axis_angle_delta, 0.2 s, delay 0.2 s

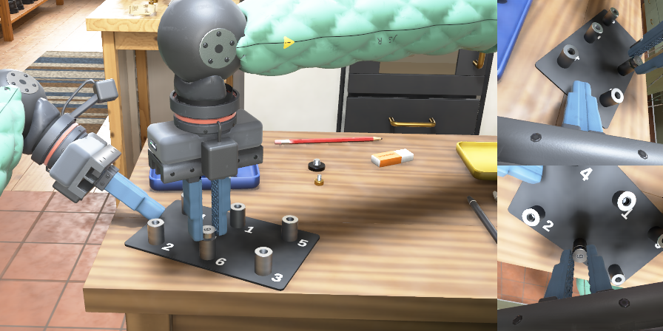R 700 -129 863, 0 0 -100, -29 -96 0, 17. L 803 -128 838, -66 -48 -58, -71 64 28, 0. Camera 234 258 1227, 65 -62 -43, -69 -73 1

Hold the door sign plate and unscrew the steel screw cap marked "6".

right position: 0.1 0.0 0.0; rotation: 0.00 0.00 1.00 51.1; gripper: 0.0
left position: -0.1 0.0 -0.3; rotation: 0.92 -0.40 -0.01 0.5
